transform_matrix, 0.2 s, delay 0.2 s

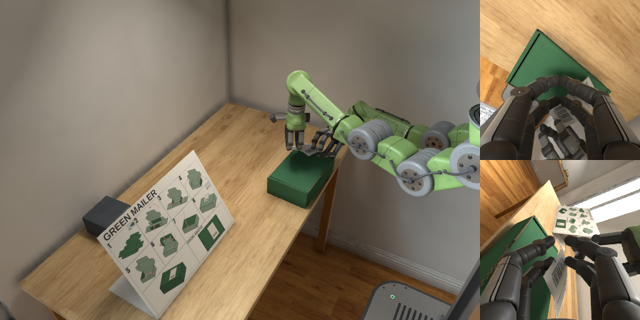R 549 -65 164, 25 95 -21, 40 10 91, 12, tips 18 -14 146, 18 14 146, -18 14 146, -18 -15 146. L 634 -21 180, 0 0 -100, 59 -81 0, 0, tips 18 6 147, 18 -7 147, -18 -6 147, -18 8 147. Base. Camera 172 1042 1042, 42 -65 -63, -84 -54 -1
right matrix: -0.882 0.403 0.245 0.549 0.309 0.100 0.946 -0.065 0.356 0.910 -0.213 0.164; gripper: 0.012; thumb: 0.018 -0.014 0.146; index: 0.018 0.014 0.146; middle: -0.018 0.014 0.146; ring: -0.018 -0.015 0.146
left matrix: 0.809 0.588 -0.003 0.634 0.588 -0.809 0.002 -0.021 -0.002 -0.003 -1.000 0.180; gripper: 0.000; thumb: 0.018 0.006 0.147; index: 0.018 -0.007 0.147; middle: -0.018 -0.006 0.147; ring: -0.018 0.008 0.147
base: 0.000 0.000 0.000

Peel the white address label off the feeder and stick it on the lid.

right matrix: -0.882 0.470 -0.031 0.548 0.100 0.251 0.963 -0.067 0.460 0.846 -0.268 0.164; gripper: 0.013; middle: -0.018 0.015 0.146; ring: -0.018 -0.014 0.147
left matrix: 0.793 0.609 0.004 0.632 0.609 -0.793 -0.001 -0.044 0.002 0.003 -1.000 0.174; thumb: 0.018 0.002 0.145; index: 0.018 0.000 0.144; middle: -0.018 0.000 0.144; ring: -0.018 0.001 0.144
